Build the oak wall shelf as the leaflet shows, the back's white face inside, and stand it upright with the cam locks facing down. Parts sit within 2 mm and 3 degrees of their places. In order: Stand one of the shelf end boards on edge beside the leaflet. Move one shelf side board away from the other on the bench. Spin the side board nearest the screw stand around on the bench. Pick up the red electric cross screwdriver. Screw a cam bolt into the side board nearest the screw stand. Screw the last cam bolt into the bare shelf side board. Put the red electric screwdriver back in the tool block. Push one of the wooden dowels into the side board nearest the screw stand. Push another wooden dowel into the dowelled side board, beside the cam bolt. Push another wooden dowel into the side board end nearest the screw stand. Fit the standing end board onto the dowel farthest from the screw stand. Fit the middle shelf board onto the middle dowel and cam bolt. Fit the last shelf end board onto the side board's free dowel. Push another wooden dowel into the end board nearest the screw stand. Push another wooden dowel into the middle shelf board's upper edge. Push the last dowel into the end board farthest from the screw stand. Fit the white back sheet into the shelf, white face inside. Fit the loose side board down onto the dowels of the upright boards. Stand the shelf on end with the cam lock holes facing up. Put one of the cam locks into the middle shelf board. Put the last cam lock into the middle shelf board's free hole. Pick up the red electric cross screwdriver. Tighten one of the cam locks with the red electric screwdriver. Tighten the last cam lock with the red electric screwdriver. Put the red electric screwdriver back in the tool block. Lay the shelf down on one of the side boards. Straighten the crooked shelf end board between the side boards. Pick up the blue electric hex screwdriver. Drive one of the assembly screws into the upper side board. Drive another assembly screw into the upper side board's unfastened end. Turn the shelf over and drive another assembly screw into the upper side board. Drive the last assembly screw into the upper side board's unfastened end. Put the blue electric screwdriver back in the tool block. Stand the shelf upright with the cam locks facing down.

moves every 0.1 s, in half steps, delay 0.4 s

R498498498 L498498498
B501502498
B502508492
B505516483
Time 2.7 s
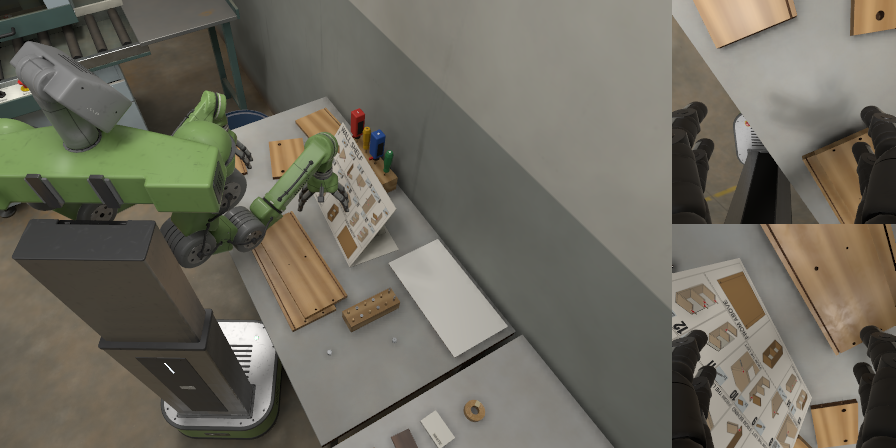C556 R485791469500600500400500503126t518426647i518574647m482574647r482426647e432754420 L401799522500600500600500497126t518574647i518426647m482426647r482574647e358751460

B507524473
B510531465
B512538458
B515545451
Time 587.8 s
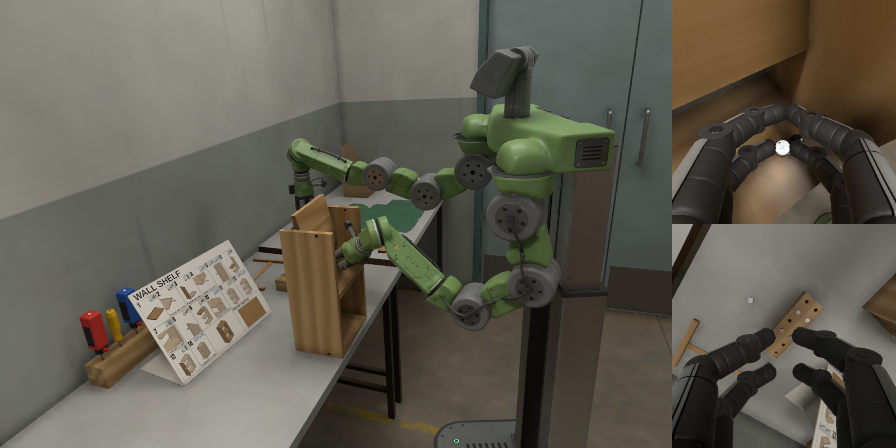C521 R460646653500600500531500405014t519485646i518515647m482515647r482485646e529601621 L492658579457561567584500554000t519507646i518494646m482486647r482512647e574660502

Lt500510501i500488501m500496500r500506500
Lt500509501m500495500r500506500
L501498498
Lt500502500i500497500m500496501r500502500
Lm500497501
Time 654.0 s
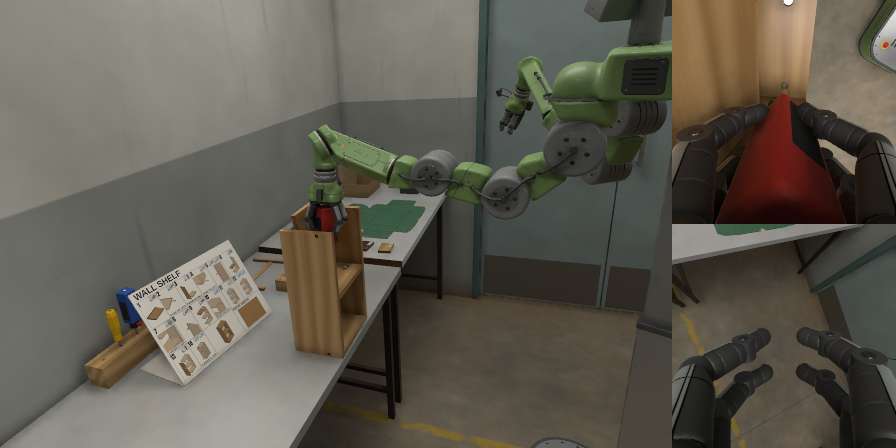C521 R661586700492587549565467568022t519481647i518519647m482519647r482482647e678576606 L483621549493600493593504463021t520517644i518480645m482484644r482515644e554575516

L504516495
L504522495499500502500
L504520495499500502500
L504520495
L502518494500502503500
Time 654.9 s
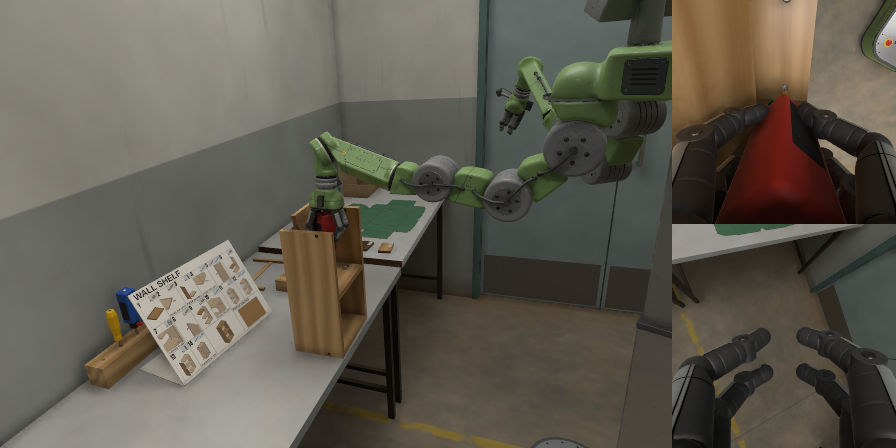C521 R661586700492587549565467568022t519481647i518519647m482519647r482482647e678576606 L483627548493600493592504462021t520517644i518480645m482484644r482515644e554579515

L503500500
L503502500500498500500
L501502498
L502502497
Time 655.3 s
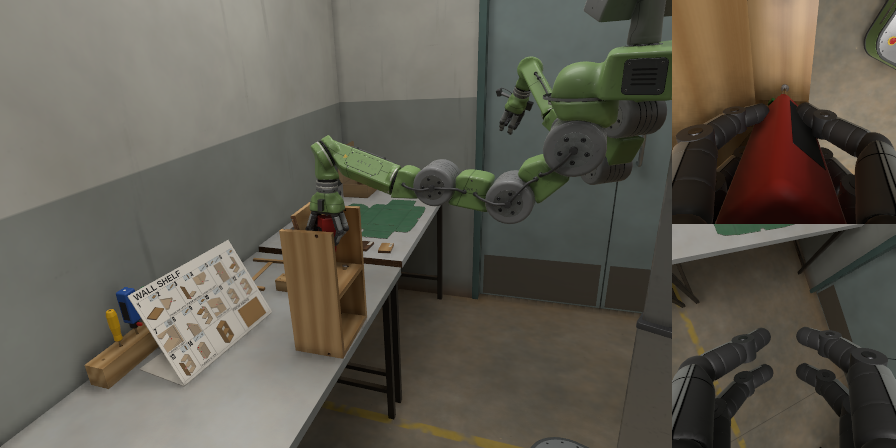C521 R661586700492587549565467568022t519481647i518519647m482519647r482482647e678576606 L483628548492599493592505461021t520517644i518480645m482484644r482515644e555581515

L502504497
L502502497
L502506497
L501508498
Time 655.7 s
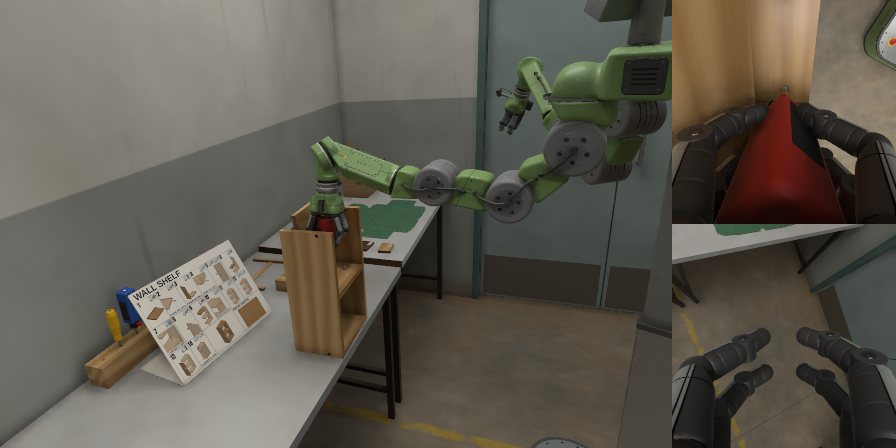C521 R661586700492587549565467568022t519481647i518519647m482519647r482482647e678576606 L483629548492599493592505462021t521517644i518480645m482484644r482515644e555581515

L501510498
L500512497501500498500
L500512497
hold
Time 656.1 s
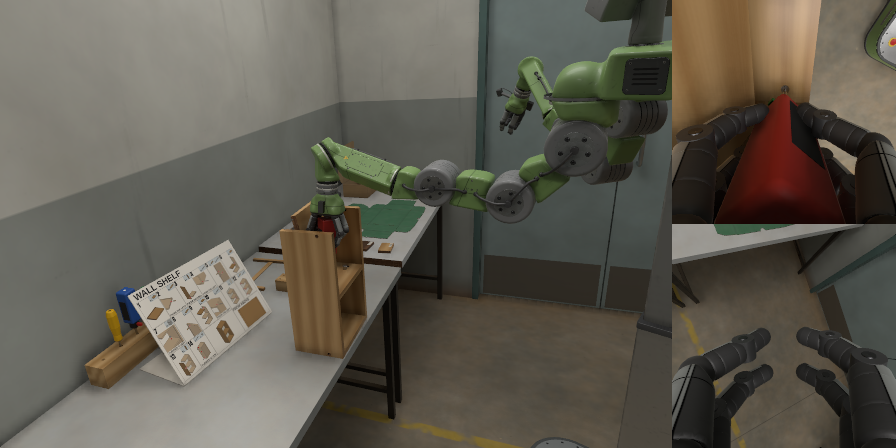C521 R662586700492587549565467568022t519481647i518519647m482519647r482482647e678576606 L483630548491599493592505462021t521517644i518480645m482484644r482516644e555581515

hold
hold
hold
hold
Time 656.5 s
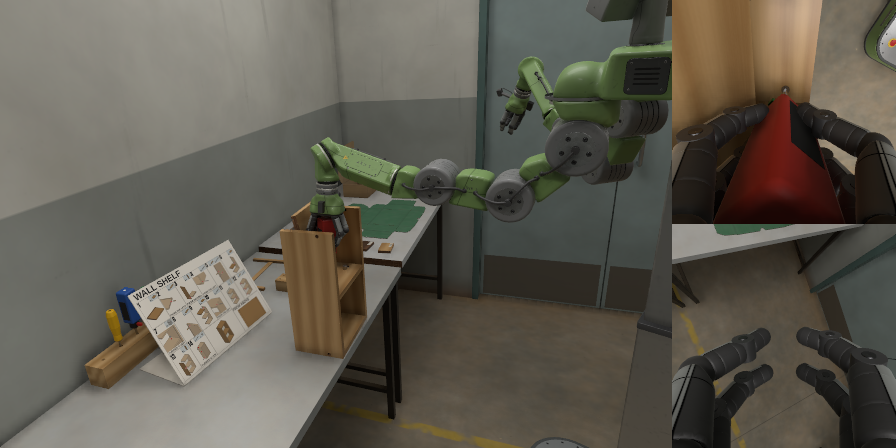C521 R662586700492587549565467568022t519481647i518519647m482519647r482482647e678576606 L483630548492599493593505463021t521517644i518480645m482484644r482516644e554581515

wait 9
L502506497
L502500497
hold
hold
L504500498500496500500
L504500498500490500500
L502496497
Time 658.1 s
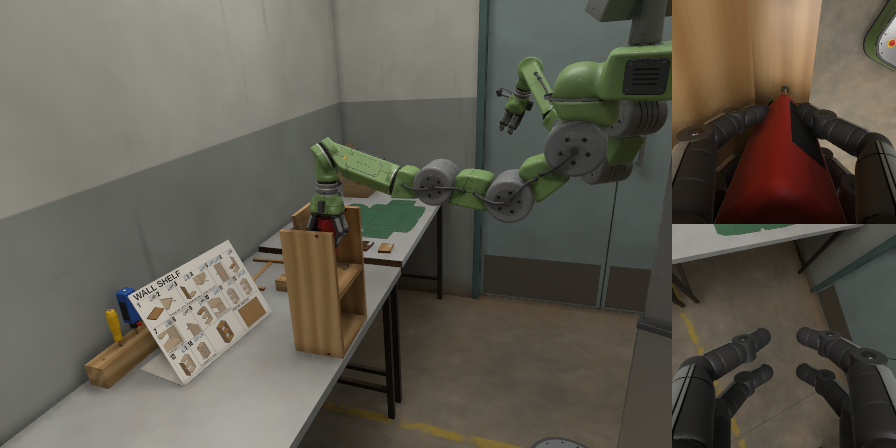C521 R661586700492587549565467568022t519481647i518519647m482519647r482482647e678576607 L483630548492599493593505463021t521517644i518480645m482484644r482516644e554581515

L502492497
L502484497
L504478498
L506472499
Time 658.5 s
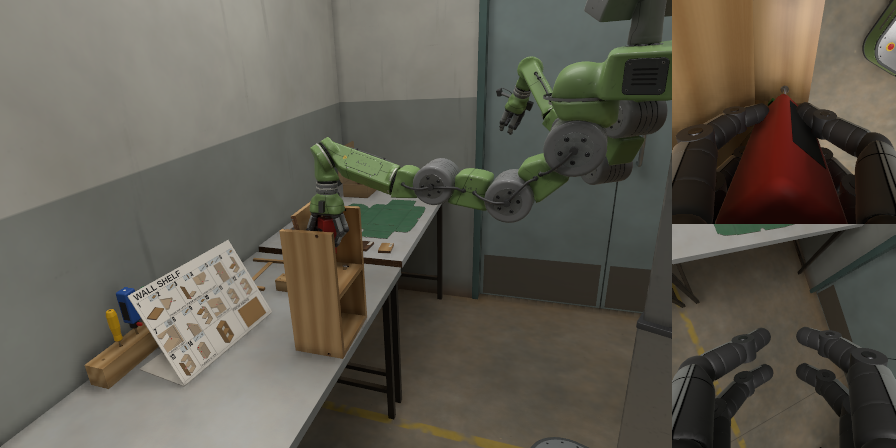C521 R661586700492587549565467568022t519481647i518519647m482519647r482482647e678576606 L483630548492599492594505467021t521517644i518480645m482484644r482515644e554580516

L506468499
L504466498501506498500
L504470498501510498500
L503480500500508500500
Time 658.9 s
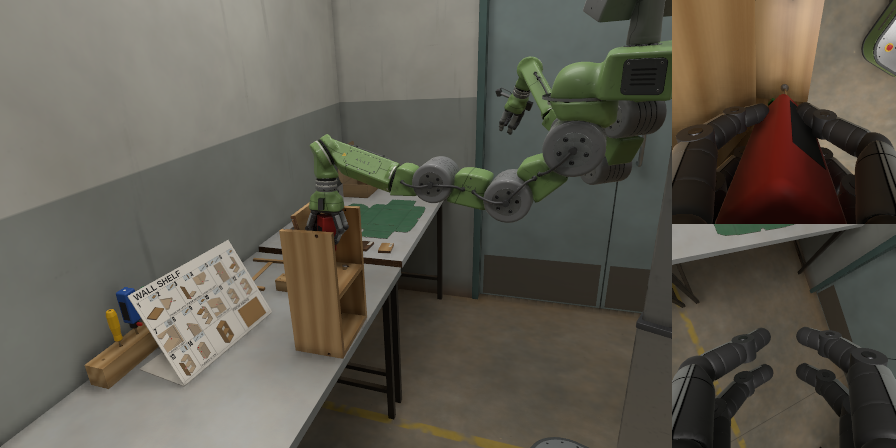C521 R661586700492587549565467568022t519481647i518519647m482519647r482482647e678576606 L483627548492599492594505467021t521517644i518480645m482484644r482515644e555579516

Lt497468481m501544468r501457469
hold
hold
Re498498503 L534496486e521524493
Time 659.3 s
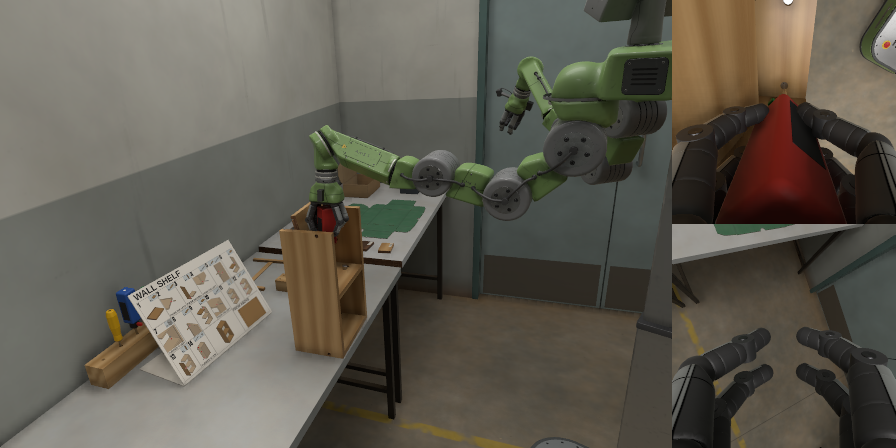C521 R661586700492587549565467568022t519481647i518519647m482519647r482482647e678576606 L483621549493599493593504463021t521517644i518480645m482484644r482515644e554575516

L568496475
L593496466
Re498502503 L600494464e578516465
L584496472498506499500
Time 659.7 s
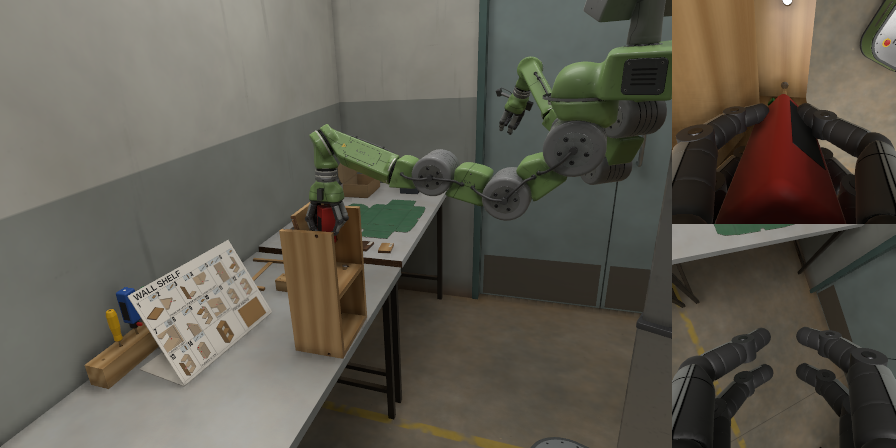C521 R661586700492587549565467568022t519481647i518519647m482519647r482482647e678576606 L484621549492599493593504462022t520517644i518480645m482484644r482515644e554575516

L556498483500514497500
L528502497498522496500
L509500507498530496500
L503500510499536494500
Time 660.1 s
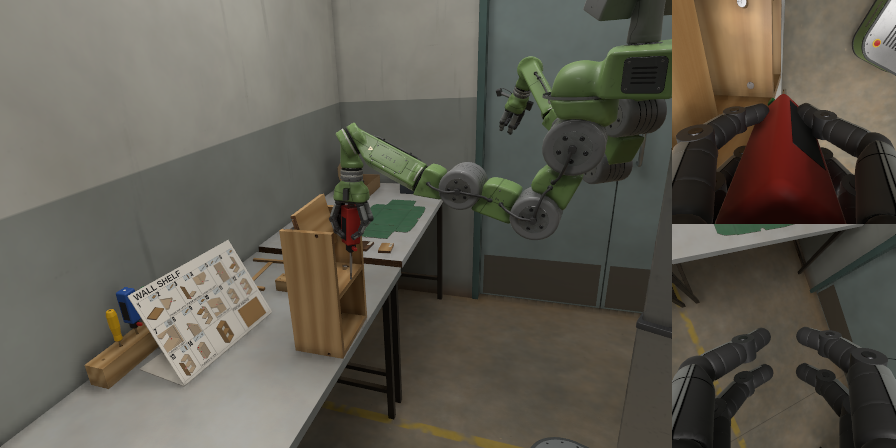C521 R661585700492587549565467568022t519481647i518519647m482519647r482482647e678576606 L502620542491599493592506462021t520517644i518480645m482484644r482515644e569582509

Re499502502 L504498508499538494500e496492505
L507498508500536497500e497496508
L508496506500536497500e497498508
Re498502503 L508496506500536497500e499494504
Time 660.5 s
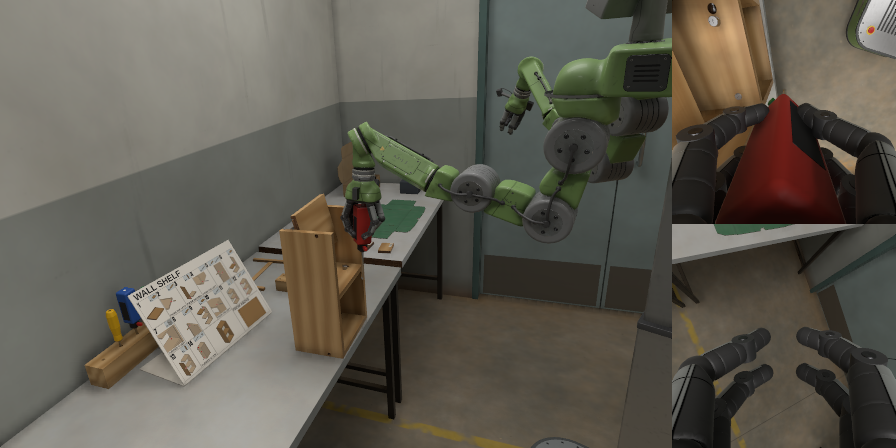C521 R661586700492587549565467568022t519481647i518519647m482519647r482482647e678576607 L508621543492599494584504445021t520517644i518480645m482484644r482515644e575584507

L504494508501534498500e498492506
L504498508500534497500
L504498508500536497500
L504498508501536498500
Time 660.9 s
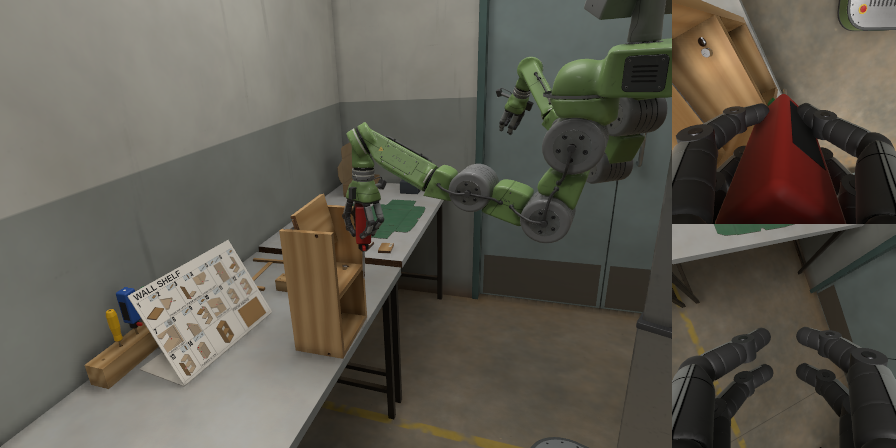C521 R661586700492587549565467568022t519481647i518519647m482519647r482482647e678576607 L508621545493600496565501424021t520517644i518480645m482484644r482515644e575584508

L505498507500536500500
L507496508500536500500
L507496508501536498500
L507496508500536497500
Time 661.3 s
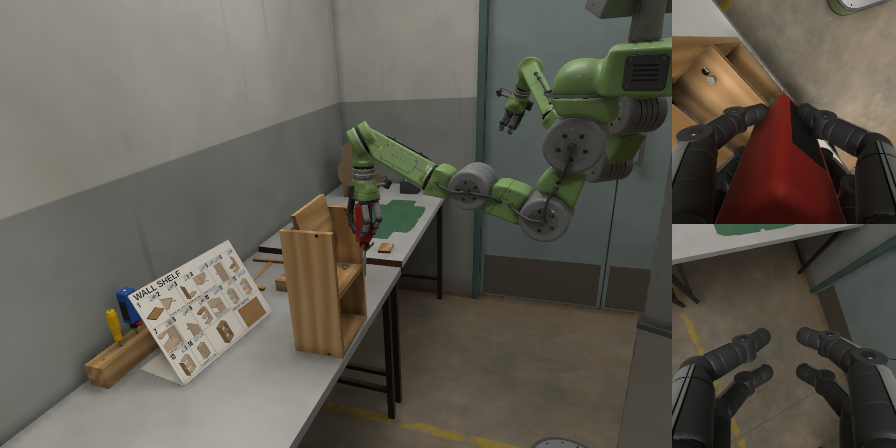C521 R661586700492587549565467568022t519481647i518519647m482519647r482482647e678576607 L509621547494600497543500410021t520517644i518480645m482484644r482515644e574583509

L505498507500536497500
L504498508501536498500
L504498508500536500500
L507496508500536500500
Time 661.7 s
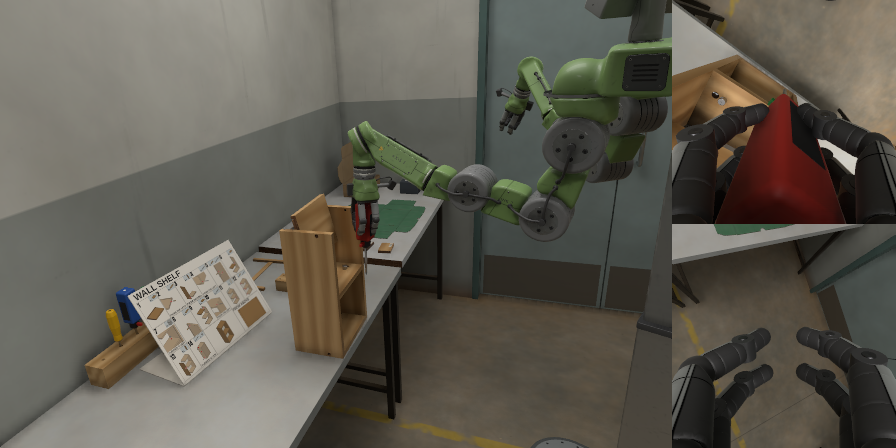C521 R661586700492587549565467568022t519481647i518519647m482519647r482482647e678576607 L510621549494600499517500402021t520517644i518480645m482484644r482515644e574584509

L507496508501536498500
L507496508501536498500
L507496508502536501500
L505496507502536501500
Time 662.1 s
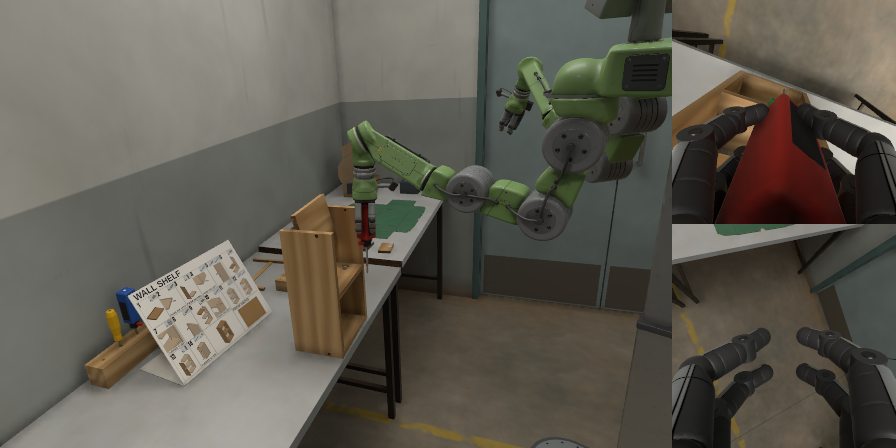C521 R661586700492587549565467568022t519481647i518519647m482519647r482482647e678576607 L511621552495600500490499400021t520517644i518480645m482484644r482515644e574585510

L505498507500536500500
L505496507500536500500
L507496508501536498500
L507496508503536500500
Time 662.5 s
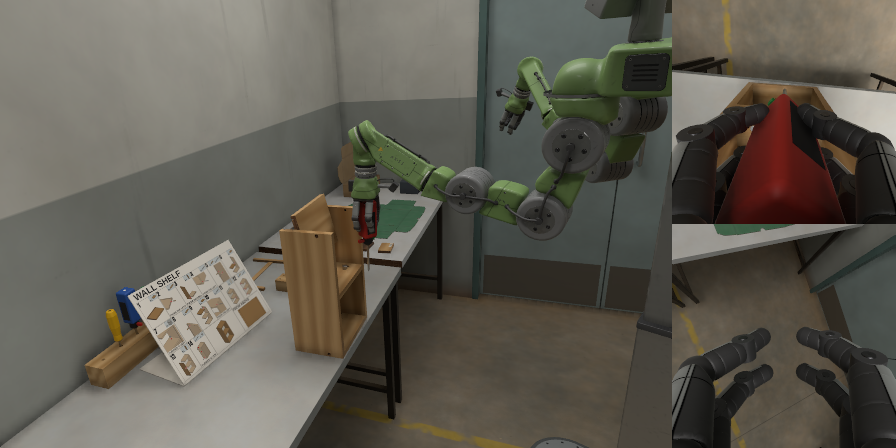C521 R661586700492587549565467568022t519481647i518519647m482519647r482482647e678576607 L512621554496600502464500407021t520517644i518480645m482484644r482515644e573586511

L505496507502536501500
L506498505502536501500
L507496508500536500500
L507496508500536500500
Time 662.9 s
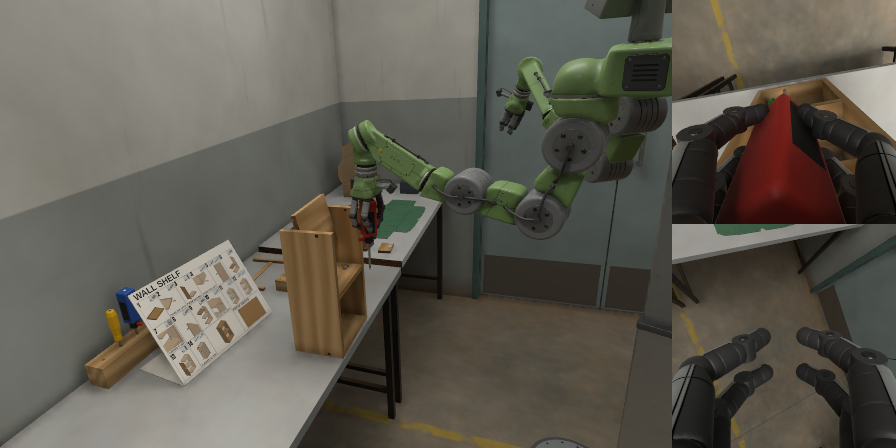C521 R661586700492587549565467568022t519481647i518519647m482519647r482482647e678576607 L513621556497600503440501420021t520517644i518480645m482484644r482515644e573587512

L507496508502536501500
L505496507502536501500
L505496507502536501500
L506496505502536501500
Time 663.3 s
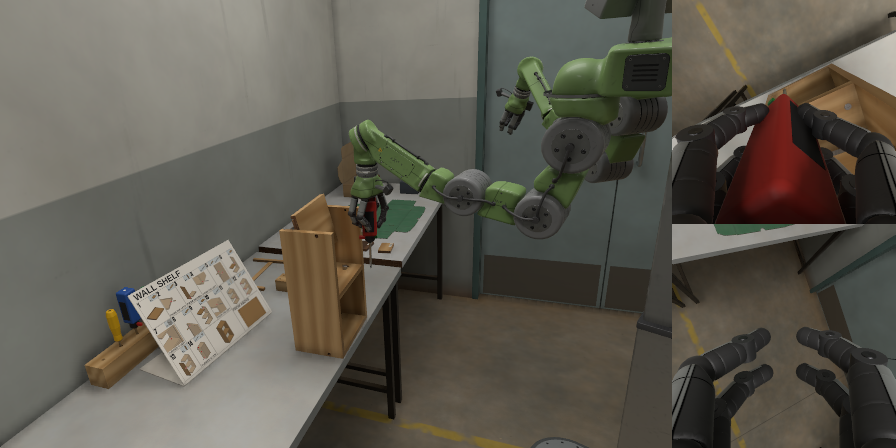C521 R661586700492587549565467568022t519481647i518519647m482519647r482482647e678576607 L514621559498600504421501439021t520517644i518480645m482484644r482515644e573588513

L508496506502536501500
L507496508502534501500
L507496508503534500500
L506496505502536501500
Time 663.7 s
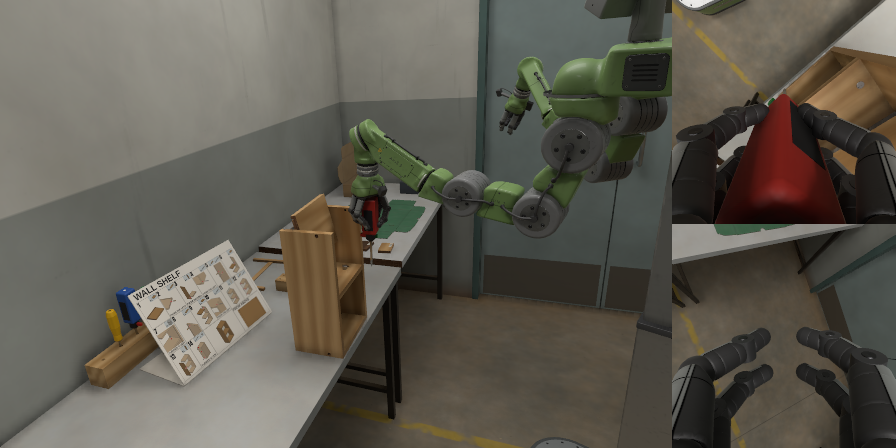C521 R661586700492587549565467568022t519481647i518519647m482519647r482482647e678576607 L514621561499600506407501463021t520517644i518480645m482484644r482515644e572589514

L506496505503536502500
L507496508503536502500
L508496506502536501500
L506496505502536501500
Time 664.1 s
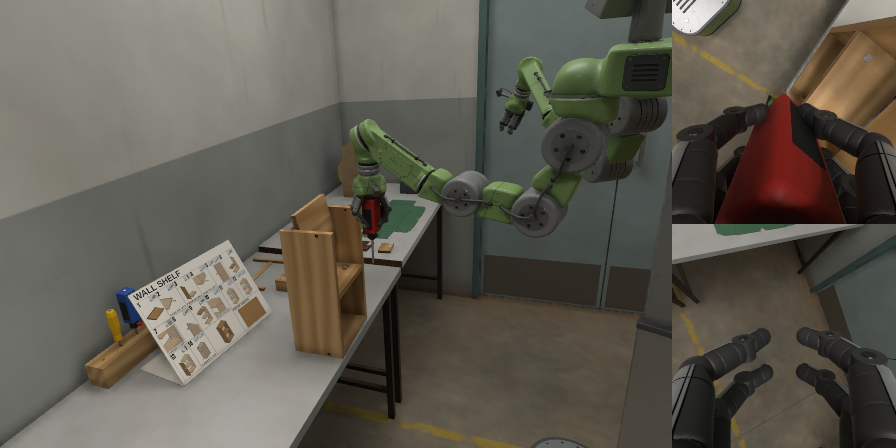C521 R661586700492587549565467568022t519481647i518519647m482519647r482482647e678576607 L516621563500600507401501489021t520517644i518480645m482484644r482515644e572589515

L506496505503534502500
L506496505503532502500
L505496504502526501500
L503496502502516501500
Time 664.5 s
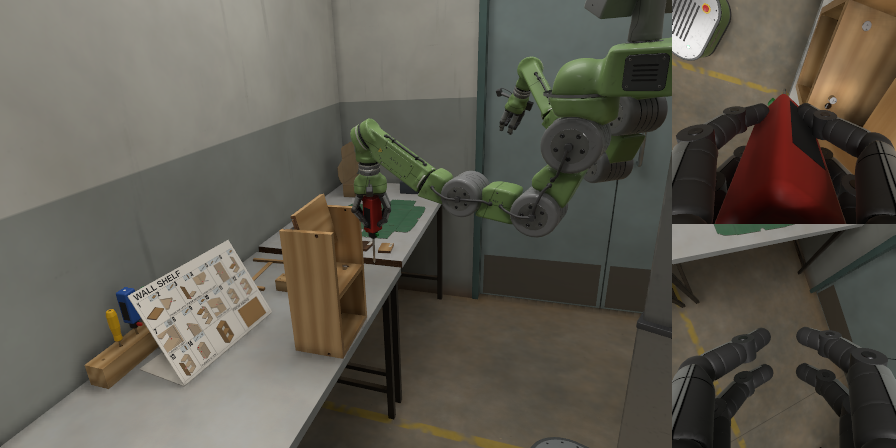C521 R661586700492587549565467568022t519481647i518519647m482519647r482482647e678576607 L517621565501600509401499516021t520517644i518480645m482484644r482515644e572590516

hold
L502496497500500500500
hold
L501496496
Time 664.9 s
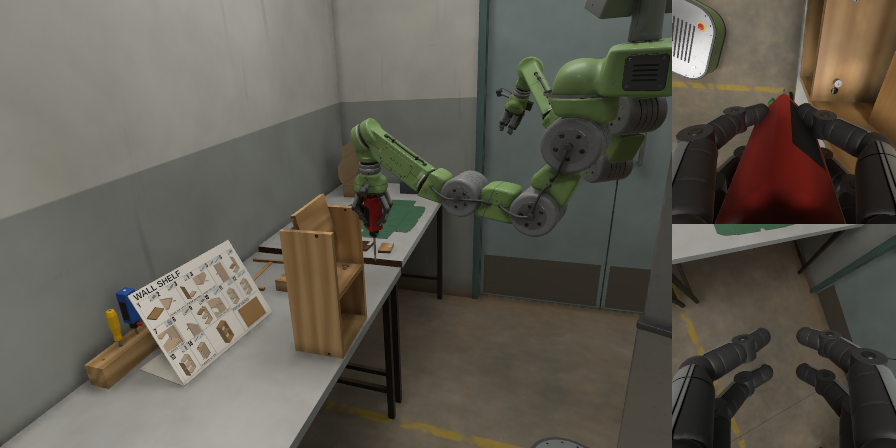C521 R661586700492587549565467568022t519481647i518519647m482519647r482482647e678576607 L518621567502600510407498537021t520517644i518480645m482484644r482515644e572590517

L497496498
L481496505
L462498516e465482521
L449498523e461470523
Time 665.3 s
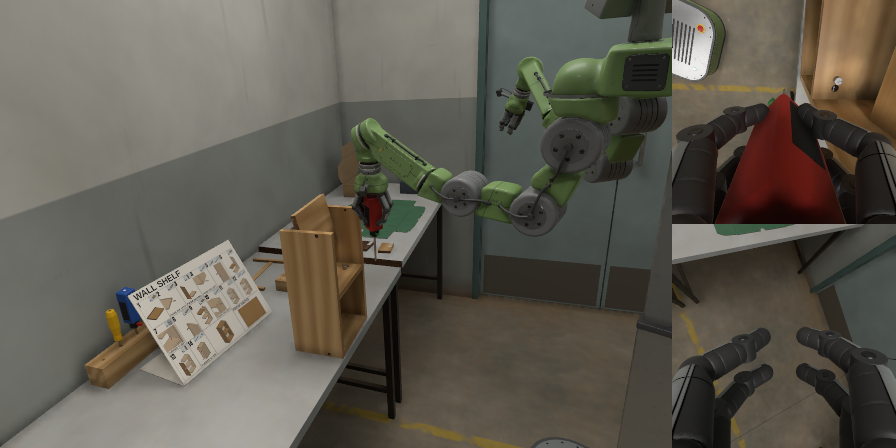C521 R661586700492587549565467568022t519481647i518519647m482519647r482482647e678576607 L518621567502600510407498538021t520517644i518480645m482484644r482515644e572590517

L446498523e460464522
Re498498503 L446496523e459464523
L447496522
L450496522
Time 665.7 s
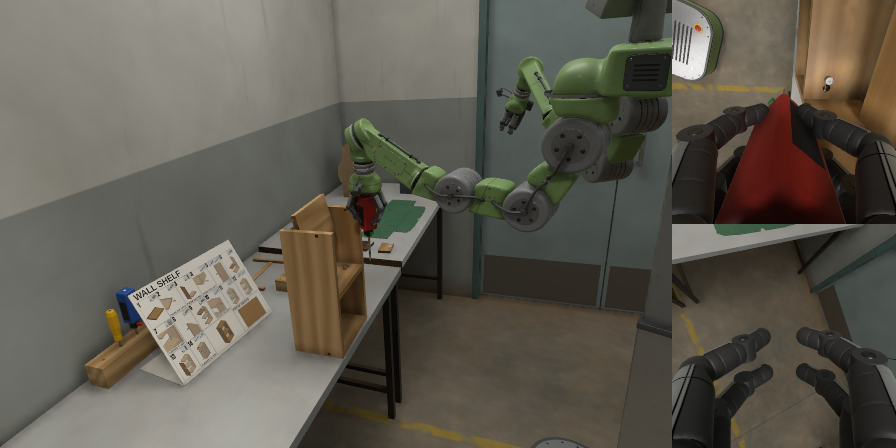C521 R662586700492587549565467568022t519481647i518519647m482519647r482482647e678576607 L512621570502600509407498538021t520517644i518480645m482484644r482515644e568588519

L454494520
L471494511
hold
hold
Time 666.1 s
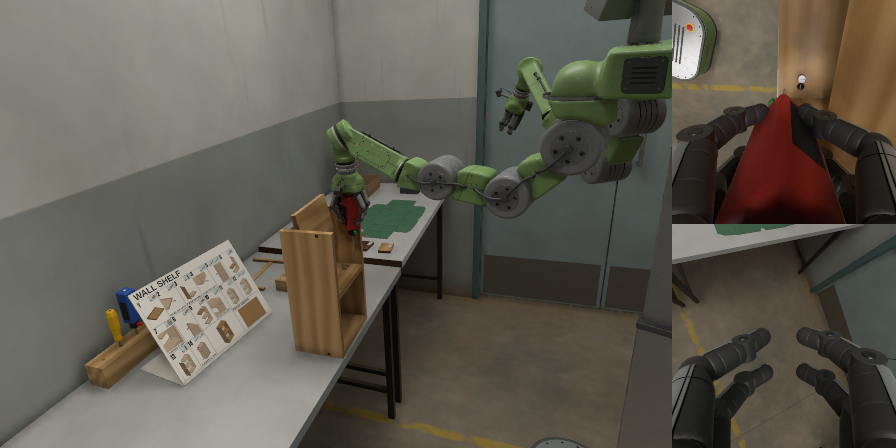C521 R661586700492587549565467568022t519481647i518519647m482519647r482482647e678576607 L500621575503600509408499538022t520517644i518480645m482484644r482515644e560580524

hold
L502496497502500501500
L502498497
L500504490
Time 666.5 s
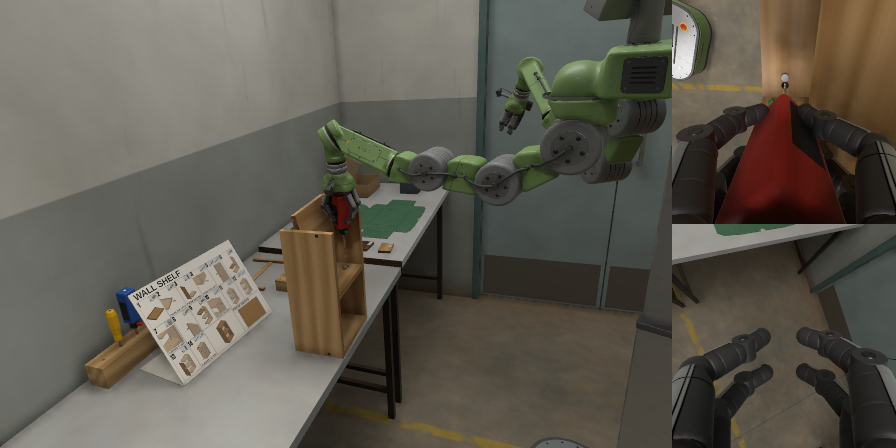C521 R661586700492587549565467568022t519481647i518519647m482519647r482482647e678576607 L495621578502600509407498538022t520517644i518480645m482484644r482515644e555575527

L498510483
L496514479
L496514482
L498506486
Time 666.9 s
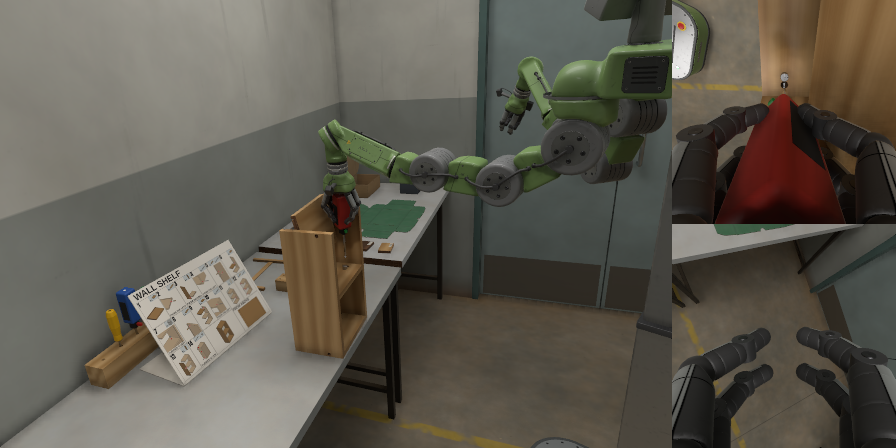C521 R661586700492587549565467568022t519481647i518519647m482519647r482482647e678576607 L495621578502599510407498538022t520517644i518480645m482484644r482515644e555576526

hold
hold
L504496498
hold
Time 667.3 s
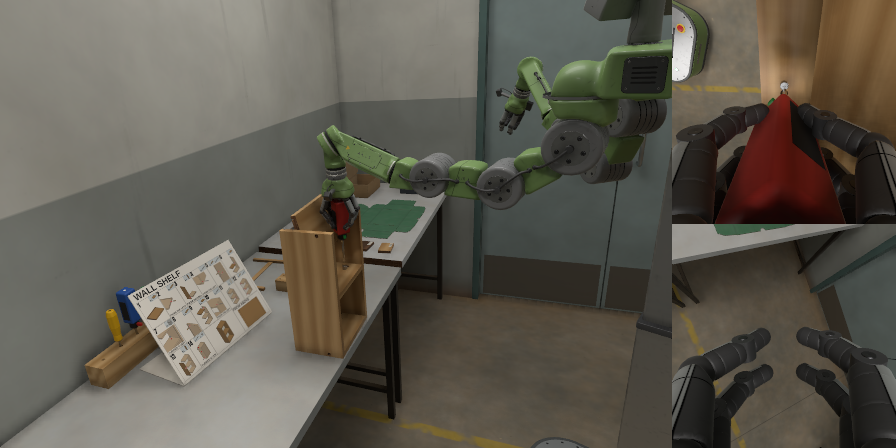C521 R661586700492587549565467568022t519481647i518519647m482519647r482482647e678576607 L493625575502599510407498538022t520517644i518480645m482484644r482515644e555579525

hold
L502500497
L502502497498502499500
L502504497
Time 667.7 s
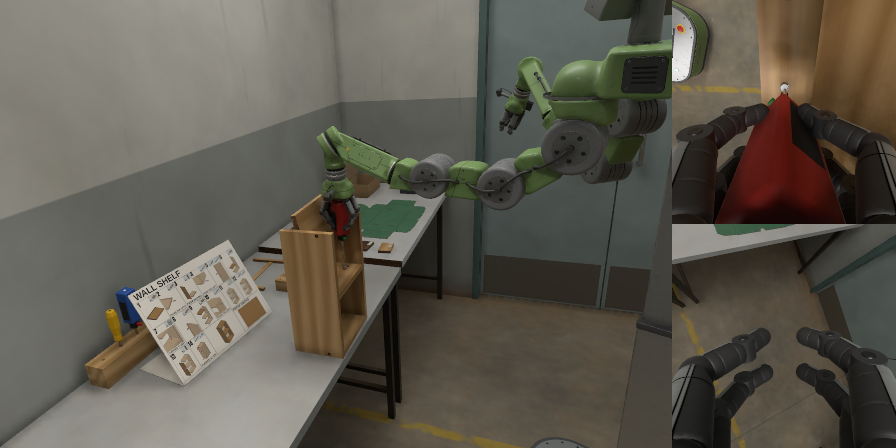C521 R661586700492587549565467568022t519481647i518519647m482519647r482482647e678576607 L493625575502599510407498538022t520517644i518480645m482484644r482515644e555579524

L502504497
L502502497
L504504495
hold
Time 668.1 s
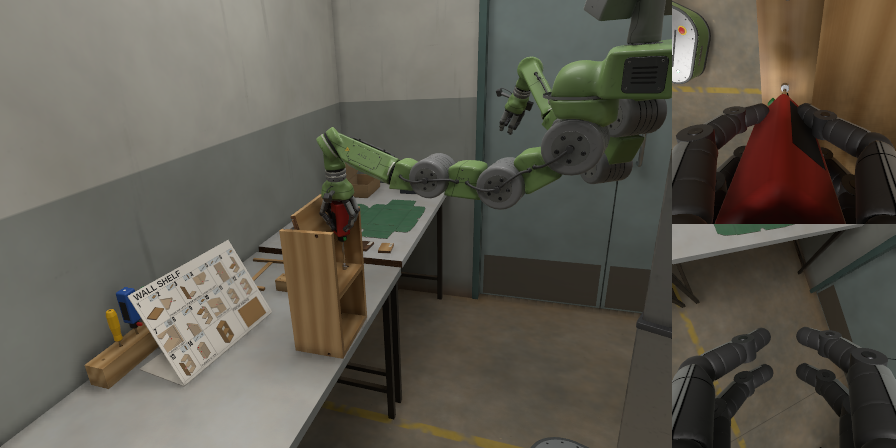C521 R661586700492587549565467568022t519481647i518519647m482519647r482482647e678576607 L493626575502600509408499539022t520517644i518480645m482484644r482515644e554579525

hold
hold
L503502500
L503502502
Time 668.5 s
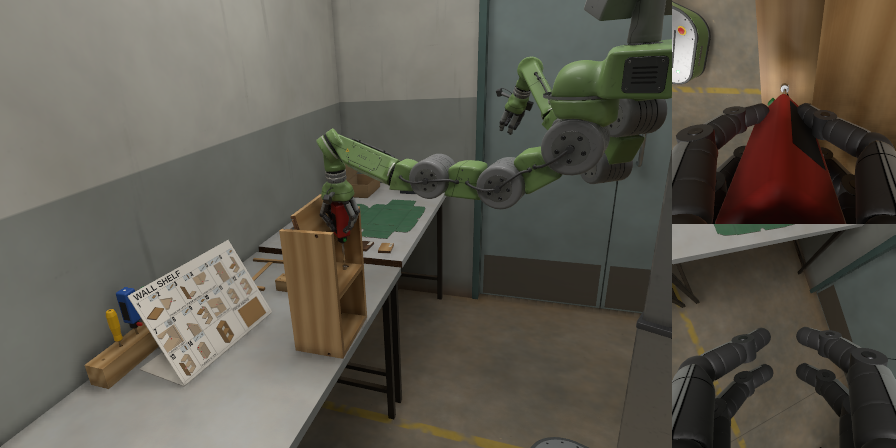C521 R661586700492587549565467568022t519481647i518519647m482519647r482482647e678576607 L493627575502600510408498539022t520517644i518480645m482484644r482515644e554579525

L505502504
L506502505
L506502505
L506502505
L506502505
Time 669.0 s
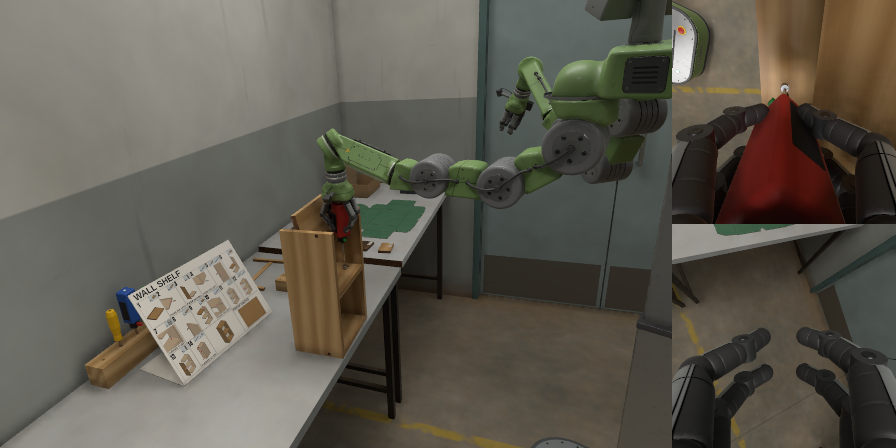C521 R661586700492587549565467568022t519481647i518519647m482519647r482482647e678576607 L494627575502600509408498539021t520517644i518480645m482484644r482515644e554579525

L505502504
L505502504
L506502505
L505502504
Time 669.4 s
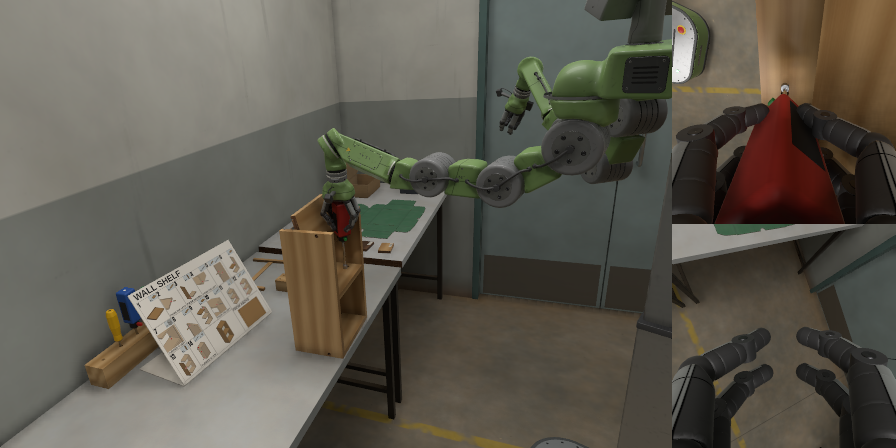C521 R661586700492587549565467568022t519481647i518519647m482519647r482482647e678576607 L494627577502600509408498539021t520517644i518480645m482484644r482515644e555579526

L506502502
L504502501
L503504500
L502510497
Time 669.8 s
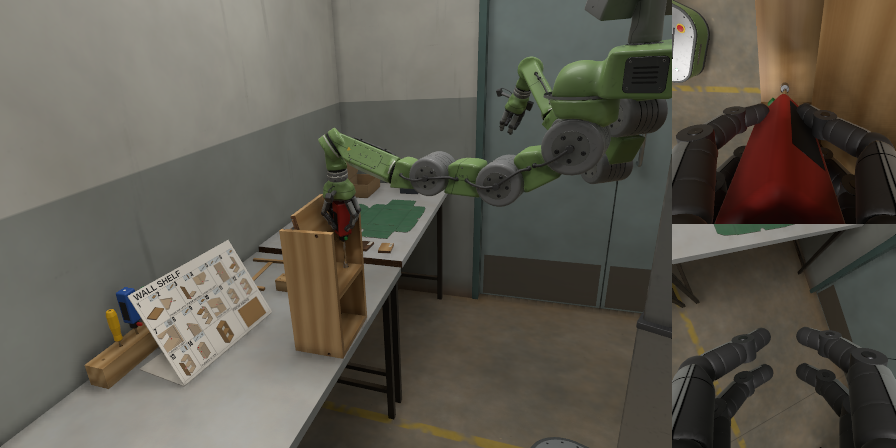C521 R661586700492587549565467568022t519481647i518519647m482519647r482482647e678576607 L495627578502600509408498539021t520517644i518480645m482484644r482515644e555578527

L502512497
L501516496
L501518496
hold
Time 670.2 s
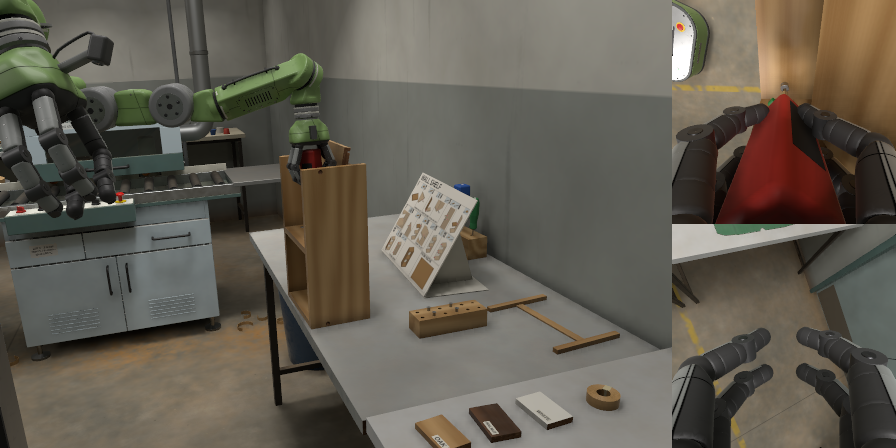C516 R438530382539587469497467405022t519481647i518519647m482519647r482482647e364520441 L482570583505600492595498533021t520517644i518480645m482484644r482515644e403521582

hold
hold
hold
hold
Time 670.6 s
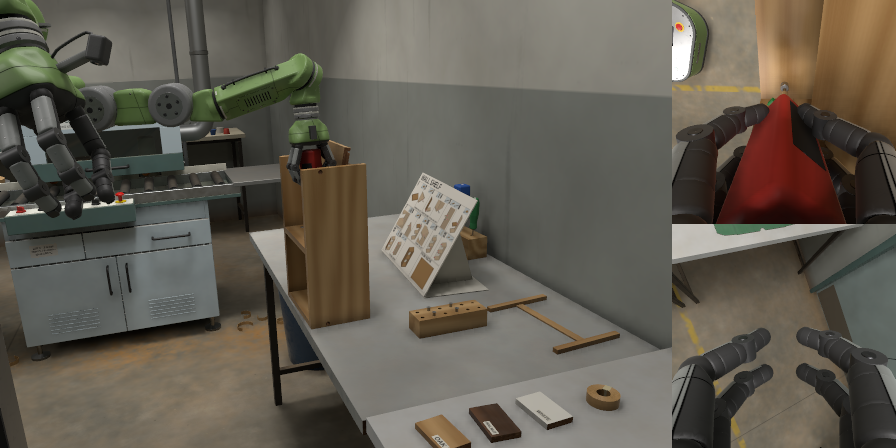C516 R438530382539587469497468405022t519481647i518519647m482519647r482482647e364520441 L482570583505600492595498533021t520517644i518480645m482484644r482516644e403521582

hold
hold
hold
hold
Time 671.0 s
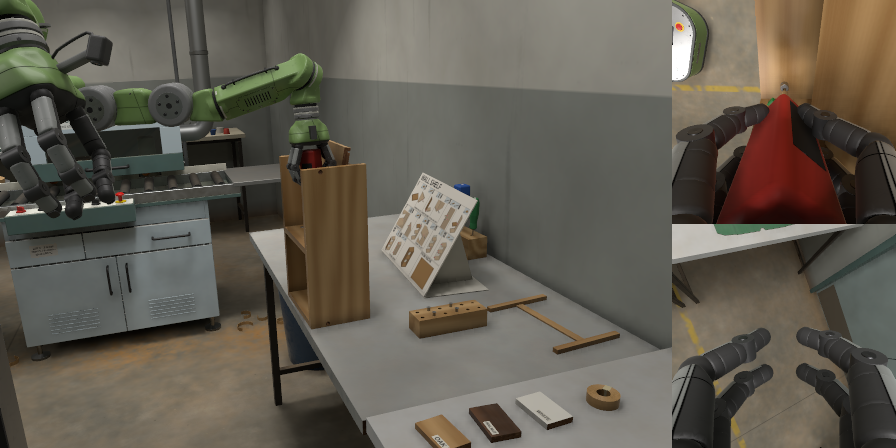C516 R438530382539587469497468405022t519481647i518519647m482519647r482482647e364520441 L482570583505600492595498533021t520517644i518480645m482484644r482516644e403521582

hold
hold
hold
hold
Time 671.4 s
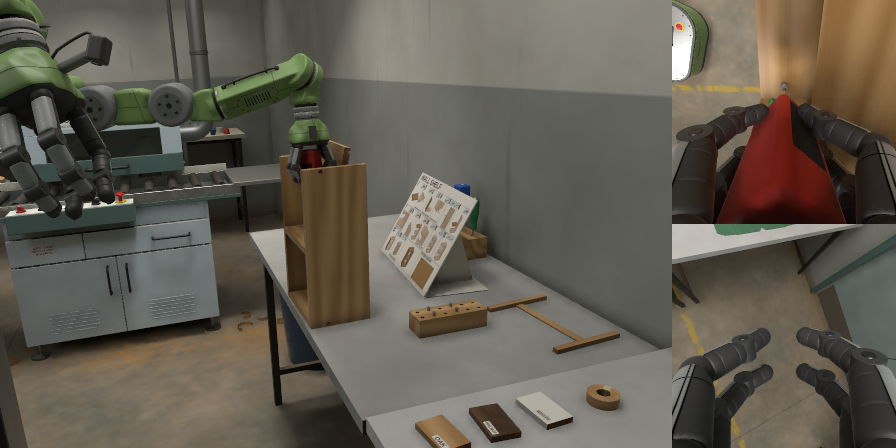C516 R438530382539587469497468405022t519481647i518519647m482519647r482482647e364520441 L482571583505600492595498533021t520517644i518480645m482484644r482516644e403521582

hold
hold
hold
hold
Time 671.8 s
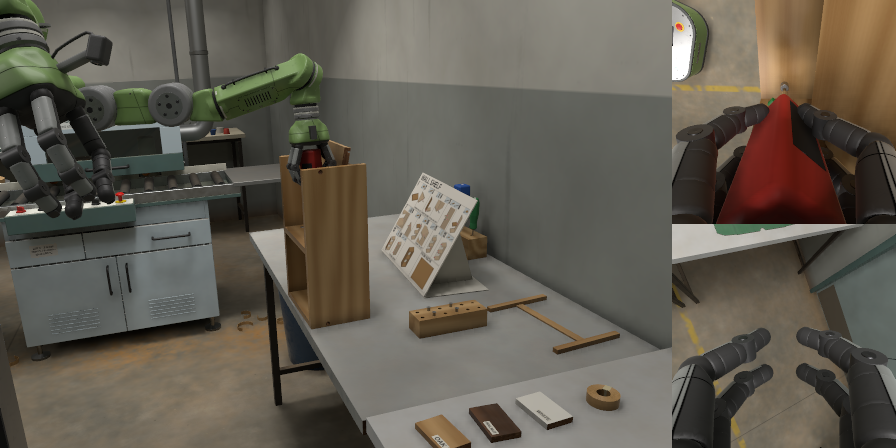C516 R438530382539587469497468405022t519481647i518519647m482519647r482482647e364520441 L482571583505600492595498533021t520517644i518480645m482484644r482516644e403521582

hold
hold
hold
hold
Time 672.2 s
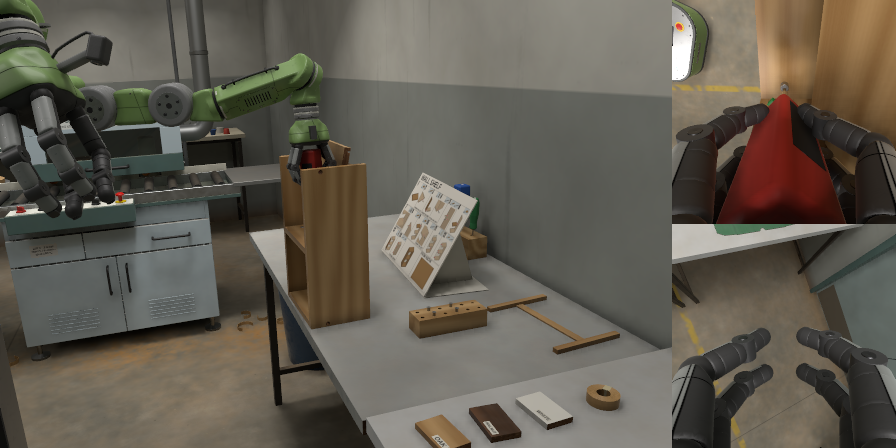C516 R438530382539587469497468405022t519481647i518519647m482519647r482482647e364520441 L482571583505600492595498533021t520517644i518480645m482484644r482516644e403521582

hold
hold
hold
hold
